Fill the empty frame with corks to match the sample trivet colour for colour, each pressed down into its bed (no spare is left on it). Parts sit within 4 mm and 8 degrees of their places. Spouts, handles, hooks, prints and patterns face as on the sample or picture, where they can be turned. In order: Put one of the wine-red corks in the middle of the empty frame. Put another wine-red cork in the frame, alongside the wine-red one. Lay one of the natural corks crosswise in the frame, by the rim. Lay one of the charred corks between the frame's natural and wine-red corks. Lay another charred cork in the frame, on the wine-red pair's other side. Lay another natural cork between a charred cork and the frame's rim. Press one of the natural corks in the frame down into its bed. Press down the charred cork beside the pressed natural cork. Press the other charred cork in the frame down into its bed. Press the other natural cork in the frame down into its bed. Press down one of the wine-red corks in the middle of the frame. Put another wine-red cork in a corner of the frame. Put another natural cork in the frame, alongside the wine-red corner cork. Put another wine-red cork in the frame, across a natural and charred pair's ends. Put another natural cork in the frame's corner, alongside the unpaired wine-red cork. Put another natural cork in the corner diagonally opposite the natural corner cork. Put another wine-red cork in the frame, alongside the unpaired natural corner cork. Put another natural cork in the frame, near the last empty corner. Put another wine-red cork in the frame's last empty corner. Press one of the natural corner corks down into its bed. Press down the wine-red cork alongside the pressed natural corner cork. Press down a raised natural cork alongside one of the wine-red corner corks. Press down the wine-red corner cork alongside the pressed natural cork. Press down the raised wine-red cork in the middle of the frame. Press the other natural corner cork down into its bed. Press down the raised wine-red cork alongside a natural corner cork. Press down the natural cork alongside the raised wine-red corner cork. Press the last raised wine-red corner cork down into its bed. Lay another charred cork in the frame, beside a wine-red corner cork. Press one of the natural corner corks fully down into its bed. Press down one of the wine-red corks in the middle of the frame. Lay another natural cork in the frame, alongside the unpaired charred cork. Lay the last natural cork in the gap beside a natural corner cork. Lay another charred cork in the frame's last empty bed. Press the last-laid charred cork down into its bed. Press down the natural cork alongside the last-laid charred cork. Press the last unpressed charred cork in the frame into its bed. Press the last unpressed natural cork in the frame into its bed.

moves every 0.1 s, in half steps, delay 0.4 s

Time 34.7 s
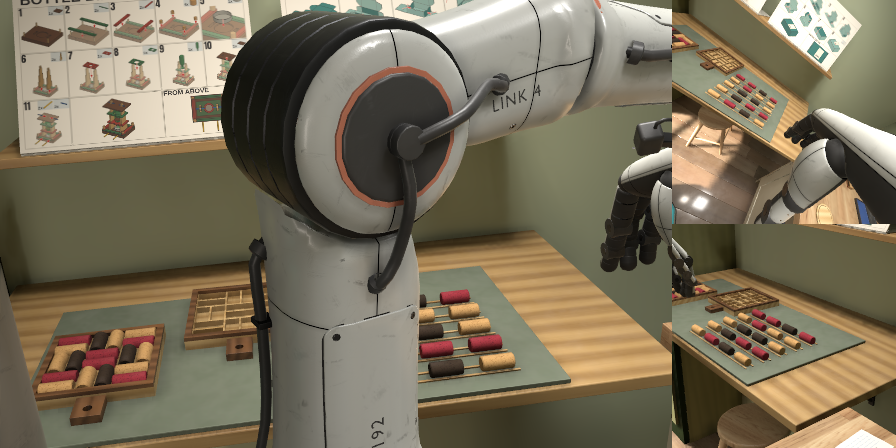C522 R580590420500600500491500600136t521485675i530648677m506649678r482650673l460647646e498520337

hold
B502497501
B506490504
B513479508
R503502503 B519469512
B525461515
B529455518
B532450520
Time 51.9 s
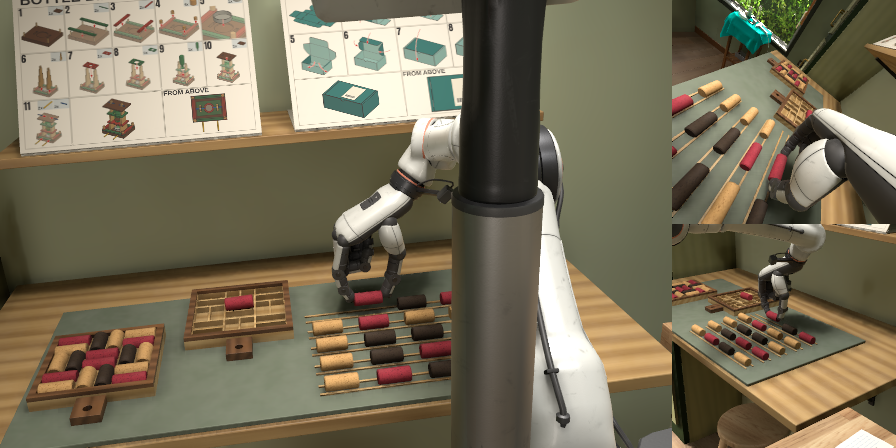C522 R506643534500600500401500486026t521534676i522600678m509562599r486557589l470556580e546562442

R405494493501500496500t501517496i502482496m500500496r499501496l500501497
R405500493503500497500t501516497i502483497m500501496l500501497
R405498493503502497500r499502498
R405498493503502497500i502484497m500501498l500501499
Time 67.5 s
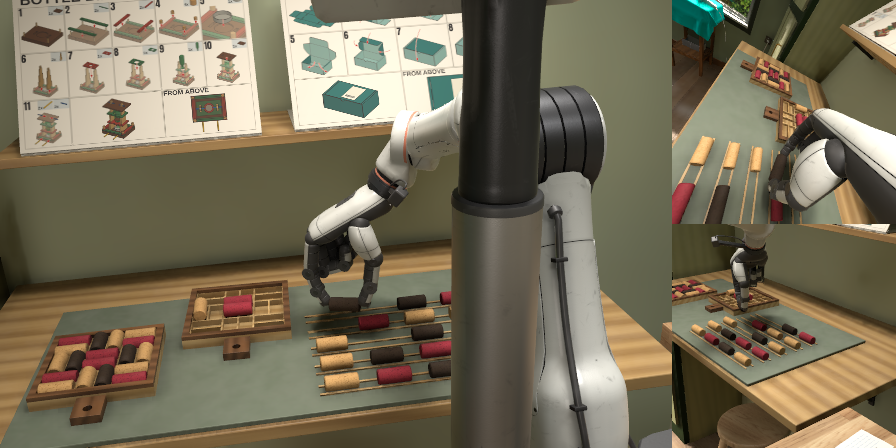C522 R492635513503600496405504532027t521533676i521601678m509562590r486559581l469559573e544546412

R434498523501538498500
R436498524501538498500t501511498i502488498
R436500524503538499500
R436498524503536499500t501510499i501490498
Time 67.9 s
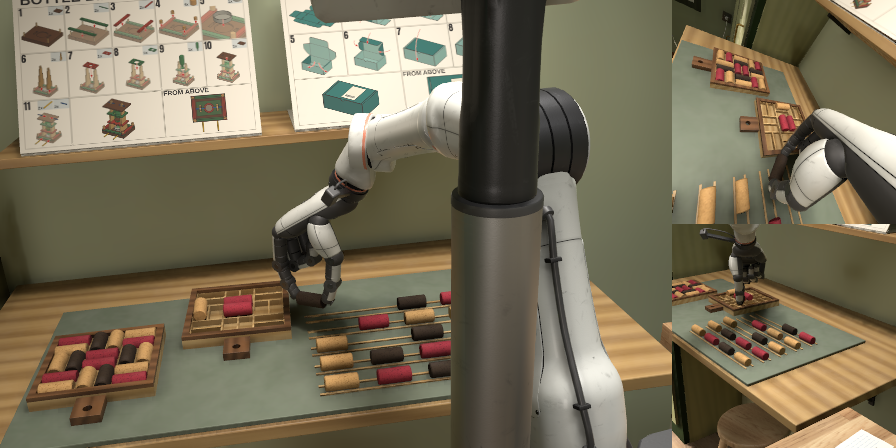C522 R477635518504600493418507558028t521533676i521601678m509564589r485561579l469559572e540547413

R436498524501538498500t501509499
R436500524501538498500
R436500524501538496500i500492498
R436500524501538496500t500508499
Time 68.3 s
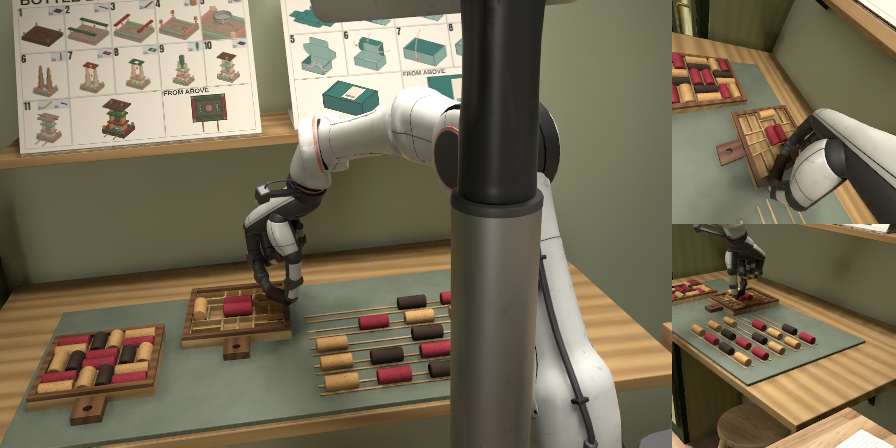C522 R465635523503600491436509576028t521533676i522601678m509564589r485561579l469559572e535548415

R439502522501536498500i500493499
R446504521501534498500i501492499
R450504520499530497500t501510498i501491499
R460502515501524498500t501509498
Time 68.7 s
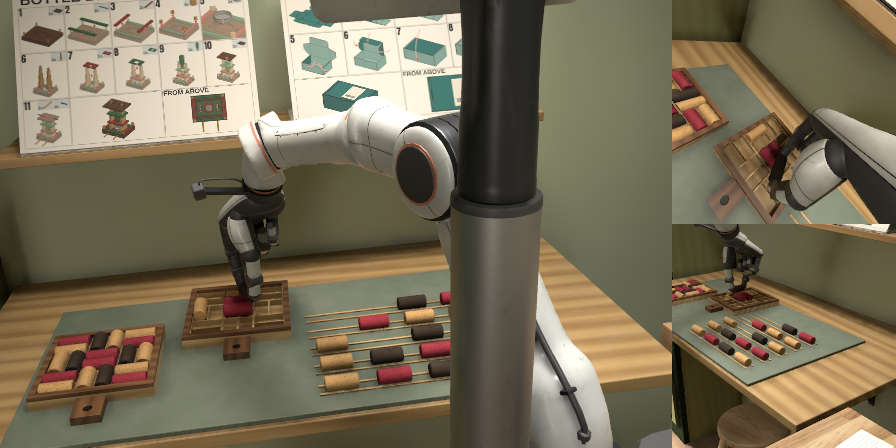C522 R449635529502599489464511593028t521532677i521601678m509564589r485561579l469559572e523555423

R473502509501516498500t501507499i501493499
R488500504500508500500t501505499i501494499
Rt500505499m500500502r500500501l501499501
Rt500505499r500500502l501499502
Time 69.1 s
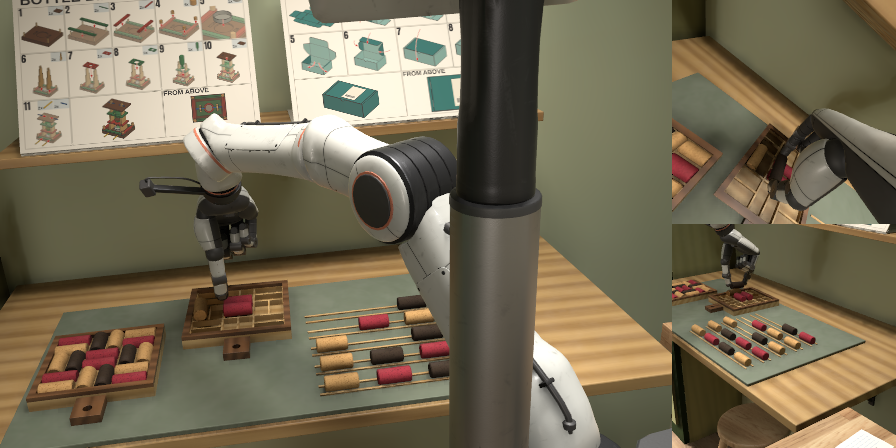C522 R438636533501599487484513598028t521533677i521601678m509564589r485561579l469559572e515561429

Rt500506499m500499502
Rt500508499i501492499
Rt500509498i501491498m500500499r500500499l500501499
R503500499t501510498i501490498
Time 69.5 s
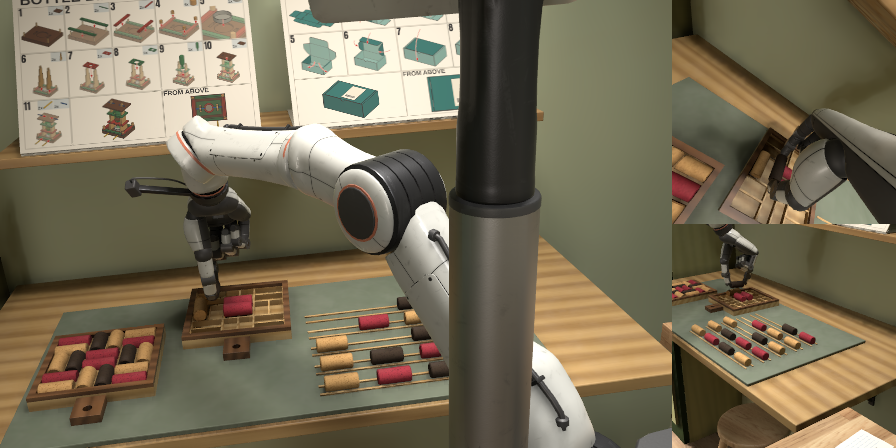C522 R436636534501599487490513599029t521532677i521601678m509564590r485561580l469559573e511565431

R501524498i501491498m500501498r500501498
R501546498t501511498i501490498
R503544499500502500500t501513498i501488498
R502522501t501514498i502486498
R501506503504500499500i502486497
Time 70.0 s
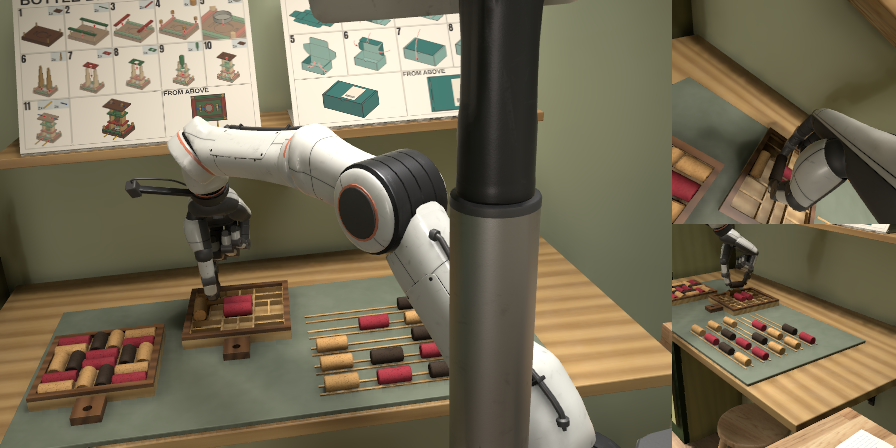C522 R435638535501599488490512599028t521532676i521600678m509564590r486561580l469559573e511565431

R501500504506500500500t501512498i502487498
R501498503t501509498i501490498
Rt500508499i500493499
R504498501502500501500t500506499i500495499m500500501r500500501
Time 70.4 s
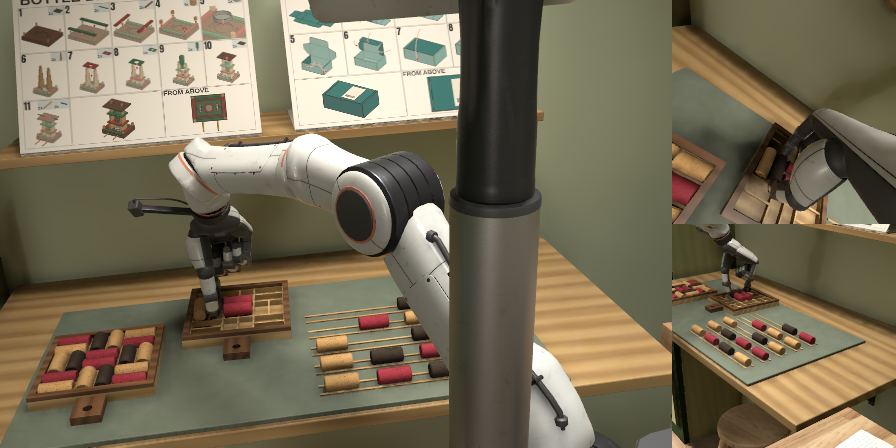C522 R435645535501599488490512599028t521533677i522600678m509564589r486561580l469560573e510566432

Rt500505499i500496499m500499503r500499502l501499502
Rm500499504r500498503l501498503
Rt500504500i500498500r500499502l501499502
R503500497510500502500t500502500i500499500m500500499r500501499l500501499
